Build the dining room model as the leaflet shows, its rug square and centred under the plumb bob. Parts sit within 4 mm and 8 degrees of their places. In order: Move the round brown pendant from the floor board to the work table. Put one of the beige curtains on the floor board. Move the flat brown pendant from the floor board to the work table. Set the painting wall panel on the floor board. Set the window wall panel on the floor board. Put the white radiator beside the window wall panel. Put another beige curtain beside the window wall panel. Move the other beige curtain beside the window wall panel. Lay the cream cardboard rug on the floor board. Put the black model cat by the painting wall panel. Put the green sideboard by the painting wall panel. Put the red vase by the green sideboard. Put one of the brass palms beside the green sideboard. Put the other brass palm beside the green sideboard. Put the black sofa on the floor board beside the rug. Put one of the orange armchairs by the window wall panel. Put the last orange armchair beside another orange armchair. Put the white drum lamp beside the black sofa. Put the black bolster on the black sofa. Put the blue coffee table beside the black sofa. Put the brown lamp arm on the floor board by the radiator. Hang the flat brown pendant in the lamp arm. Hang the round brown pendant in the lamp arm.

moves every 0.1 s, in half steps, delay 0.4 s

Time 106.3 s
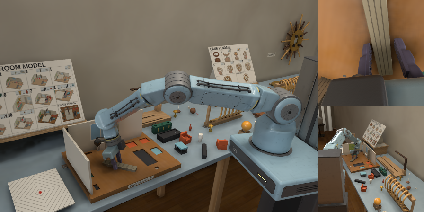C524 R472672489527596494474501403037e524578474

R500500500500500500463
hold
hold
hold
hold
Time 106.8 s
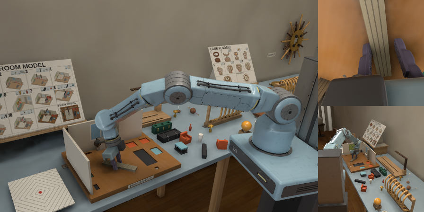C524 R472672489526596493475500403029e524578473

hold
hold
hold
R500474500
R498450499499500504500
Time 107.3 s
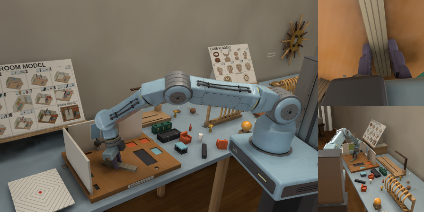C524 R472672489527596493475500403026e524578473

R494434498496500524500
R488432499493502542500
R480440499496506553500
R471456498499506558500
R469468498502506554500
R473480501505506543500
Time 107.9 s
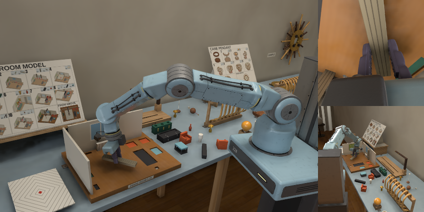C524 R471662489515598491475495403026e527561471

R475490501506506533500
R475494499507506529500
R477492502507506529500
R477492500507506529500
R481496503510508525500
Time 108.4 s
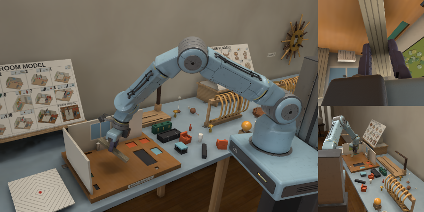C524 R463652488467594493474484405026e534546473

R482496505511508520500
R481494503509508519500
R481496501509508519500
R482496503511508520500
R483496502511508520500
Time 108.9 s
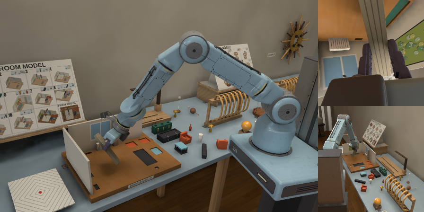C524 R458651489446584503472486405026e535544491

R482498503509508521500
R475498510517516528500e484524469
R462496519531528538500e473534410
R453492527542540543500
R455490542549550540500
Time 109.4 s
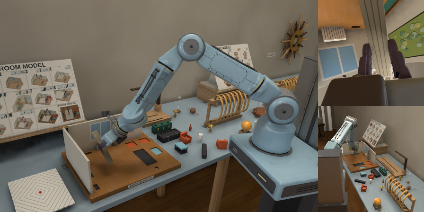C524 R454650489434574514467489406026e534549500

R462492550549556532500
R466494547540552521500
R469496545531546515500
R477502539523532508500
R483518524510516503500
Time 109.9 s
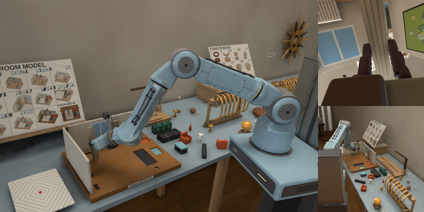C524 R443649497427538557440503420026e526566474

R492518514502504501500
R496510507
hold
hold
hold
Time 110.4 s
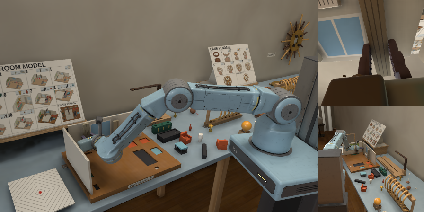C524 R436650507445517582418510443026e523585469

R502506501
R502512501
R500512500
R501510498
R500506494
R499504489499500502500
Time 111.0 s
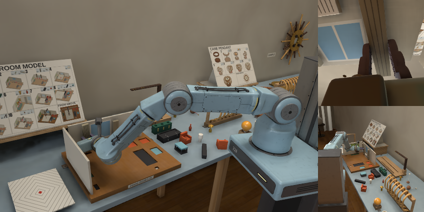C524 R436651507445517582419510443026e523587469

R499502496493500502500
R501506504485498502500e497482526
R501508511479498502500
R503510513481500503500
R502514509487500503500
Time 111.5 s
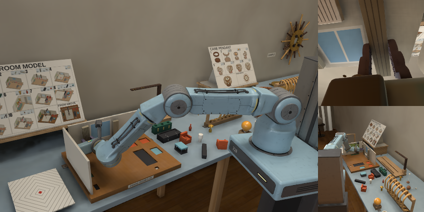C524 R436653507445517582418509443026e523588469

R501522504
R499518502
hold
hold
R500500500500500500510
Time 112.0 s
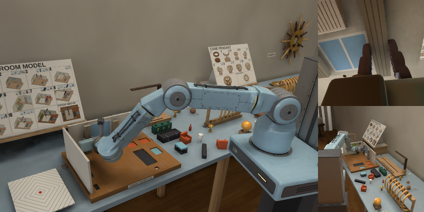C524 R437657509444527578419500442026e523586475

hold
hold
hold
hold
hold
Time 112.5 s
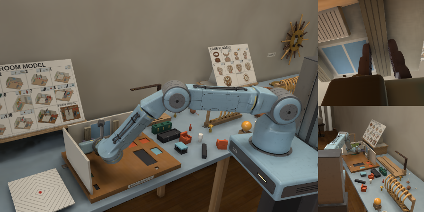C524 R437658509444526579419500442032e523586475

R507498498
R513494491
R514492479
R510490472500500500485
R506478477497500503500
R502458486491500510500
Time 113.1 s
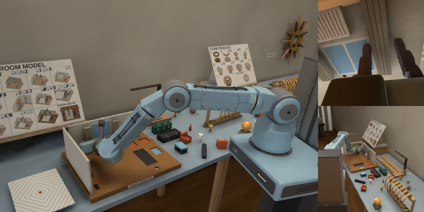C524 R438657509444526578419500442037e523585474

R499432489479502523500
R497412482470502535500e515414521
R498412468464502540500
R500426454460502541500
R501444436455502544500
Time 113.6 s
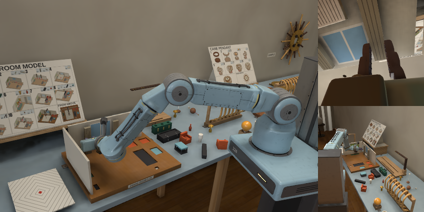C524 R439645503441528576419483443022e524574472

R501460421450502546500
R502480403444504547500
R502490388439504550500e503494488
R504498381435506547500e500504485
R502500378436506543500e498512477
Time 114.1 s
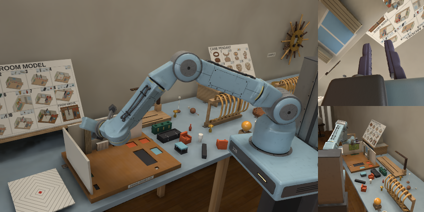C524 R440630489431530566433437459022e529556474

R504502371447504533500e499518458
R504504371463504523500e500526446
R506514373478502513500e500540432
R507532384e500556425
R506560404
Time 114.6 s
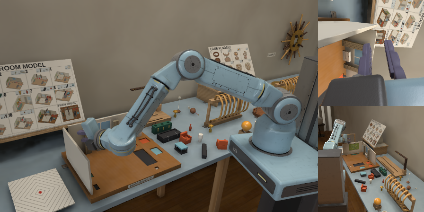C524 R440628457421533551466406507022e529557467

R504584433
R503608459
R501612482
R502604494
R500578500
